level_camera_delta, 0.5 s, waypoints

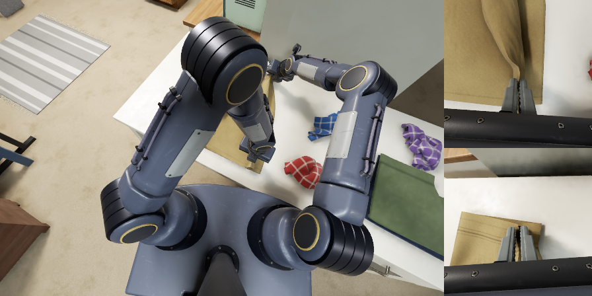R 225 717 692, -20 78 59, 91 37 -18, 7. L 122 717 285, 6 99 12, 88 0 -47, 2. Base. Head 9 66. Camera 1557, 0 91 41, 100 0 0

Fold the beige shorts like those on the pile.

R500502500500500500499 L501505500500500500498 B500500500 E499500
